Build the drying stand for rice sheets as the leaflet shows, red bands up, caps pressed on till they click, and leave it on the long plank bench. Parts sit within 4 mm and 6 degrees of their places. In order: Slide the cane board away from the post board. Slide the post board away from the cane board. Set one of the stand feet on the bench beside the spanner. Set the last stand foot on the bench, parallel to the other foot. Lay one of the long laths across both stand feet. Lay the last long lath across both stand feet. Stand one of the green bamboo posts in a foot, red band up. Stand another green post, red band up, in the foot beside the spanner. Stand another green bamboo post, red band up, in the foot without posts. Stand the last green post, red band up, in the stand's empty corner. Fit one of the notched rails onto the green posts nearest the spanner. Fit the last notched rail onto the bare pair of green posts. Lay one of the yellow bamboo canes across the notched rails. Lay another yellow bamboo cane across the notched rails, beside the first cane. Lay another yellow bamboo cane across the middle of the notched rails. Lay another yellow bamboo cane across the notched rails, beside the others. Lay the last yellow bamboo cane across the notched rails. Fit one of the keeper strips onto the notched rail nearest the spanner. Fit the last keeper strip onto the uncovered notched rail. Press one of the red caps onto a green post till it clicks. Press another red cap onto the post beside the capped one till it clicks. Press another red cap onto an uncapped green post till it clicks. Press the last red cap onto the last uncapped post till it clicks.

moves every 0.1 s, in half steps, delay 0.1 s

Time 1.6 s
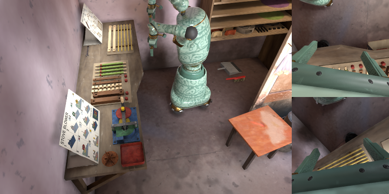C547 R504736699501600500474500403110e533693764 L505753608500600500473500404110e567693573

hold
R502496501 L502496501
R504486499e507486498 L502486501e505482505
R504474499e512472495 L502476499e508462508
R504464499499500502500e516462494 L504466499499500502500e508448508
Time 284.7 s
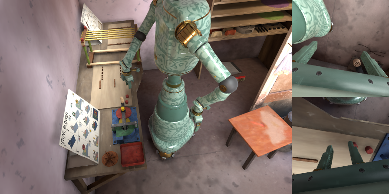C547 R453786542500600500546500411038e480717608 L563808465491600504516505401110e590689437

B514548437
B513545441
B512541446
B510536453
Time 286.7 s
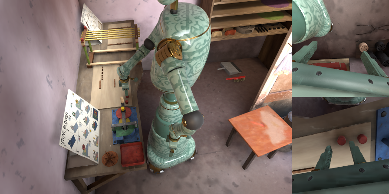C547 R449793530500600500513500401044e496718582 L525808424493600507481505402110e541689387

R501536502
R500520500
hold
hold
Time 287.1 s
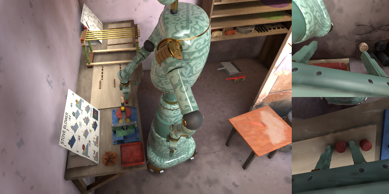C547 R450800530500600500513500401044e496718578 L525808424493600507481505402110e541689387

hold
R501500502500500500460
R500500500500500500460
R500500500500500500474
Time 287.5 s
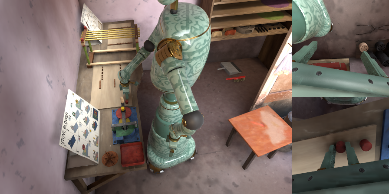C547 R450800530500600500513500401023e496718578 L525808424493600507481505402110e541689387

hold
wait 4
R500476500
R499452503
R500440519
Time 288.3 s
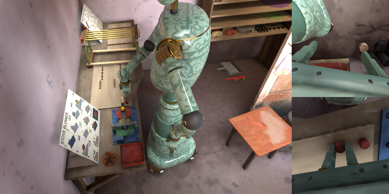C547 R450797530500600500513500401023e497718579 L525808424493600507481505402110e541689387

R502432537501500497500
R500426554500502493500
R500426568500502493500e497480568
R500428575500500493500
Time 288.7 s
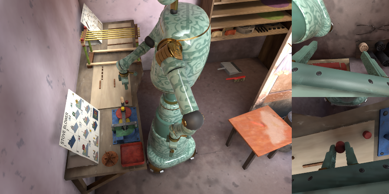C547 R450781539502600499512499401023e498717589 L525808424493600507481505402110e541689387

R500430580
R499434583501500494500
R500436584500500493500
R500438587
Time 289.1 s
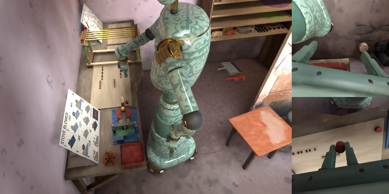C547 R450766557505600500512499401023e498711605 L525808424493600507481505402110e541689387

R502442591501498494500
R500446592501496494500
R501448593500496496500
R502450595500496496500
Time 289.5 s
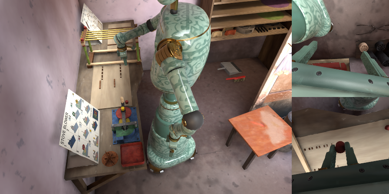C547 R450754576508600500514498401023e501701620 L525808424493600507481505402110e541689387

R501452596501496497500e528458549
R502458598501496497500e529462543
R502462598502496499500e530460540
R502464598502496499500e529460536
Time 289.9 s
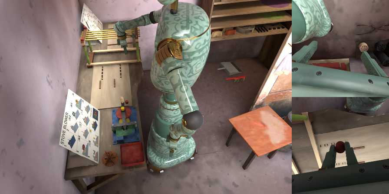C547 R450744598510599500518498402023e507692632 L525808424493600507481505402110e541689387

R503466599502494499500e529464532
R504468601500494500500e530466529
R505470600500494500500e529468524
R508470601501492502500
